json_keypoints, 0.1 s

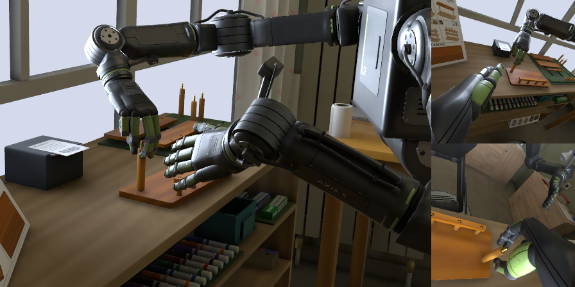R 513 -60 100, -4 4 -100, -65 76 6, 24, tips 15 27 124, 23 66 126, 6 66 125, -10 40 66, -21 39 59. L 337 203 157, -34 -75 -57, -93 37 7, 30, tips 56 -104 75, 26 -144 96, 5 -154 102, -17 -144 97, -39 -121 88. Base. Camera 372 1247 469, 0 -97 -26, -100 -1 6
{"right": {"points": [518.5, -64.4, 219.5, 527.3, -76.3, 98.5, 499.0, -43.1, 101.0], "thumb": [14.8, 27.3, 124.0], "index": [23.5, 66.0, 125.7], "middle": [5.9, 66.1, 125.4], "ring": [-9.5, 39.8, 65.8], "little": [-21.0, 39.4, 59.4]}, "left": {"points": [377.9, 292.3, 225.8, 313.9, 212.0, 159.0, 360.0, 193.5, 155.5], "thumb": [55.6, -103.8, 74.5], "index": [26.4, -143.8, 96.4], "middle": [4.8, -153.5, 102.2], "ring": [-17.2, -144.5, 97.2], "little": [-39.3, -120.6, 88.2]}, "base": [0.0, 0.0, 0.000]}

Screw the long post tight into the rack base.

{"right": {"points": [519.4, -65.1, 219.9, 525.5, -73.8, 99.1, 502.6, -47.0, 101.1], "thumb": [14.8, 31.3, 125.0], "index": [23.5, 60.0, 125.7], "middle": [5.9, 61.9, 125.4], "ring": [-9.6, 39.8, 65.8], "little": [-20.8, 39.4, 59.5]}, "left": {"points": [378.0, 292.3, 225.8, 314.1, 211.9, 158.9, 359.9, 193.5, 155.5], "thumb": [55.7, -103.8, 75.0], "index": [26.4, -142.8, 96.9], "middle": [4.8, -153.6, 102.1], "ring": [-17.2, -144.5, 97.1], "little": [-39.9, -123.0, 85.0]}, "base": [0.0, 0.1, 0.000]}
